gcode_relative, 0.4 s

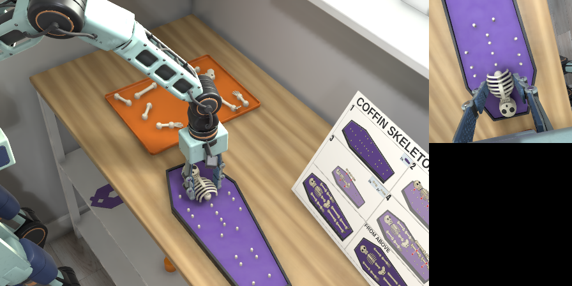R 455 -320 853, 0 0 -100, -99 13 0, 58. Base. Camera -65 -1081 1930, 41 57 -71, 81 -58 1

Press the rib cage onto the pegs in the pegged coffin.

G91 G1 X0.6 Y0.2 Z-11.8 A0.0 B0.0 C0.0 S44.7
